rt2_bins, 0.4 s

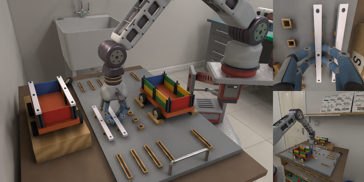R 639 -548 38, 1 0 -100, 49 -87 1, 13, tips 18 -14 147, 18 15 147, -18 14 147, -18 -15 147. Base. Camera 1342 -412 546, -87 -7 -48, -8 100 1

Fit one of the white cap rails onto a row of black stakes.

0 119 143 163 128 128 128 255 128 143 119 128 106 113 128 106 113 128 149 114 128 128 128
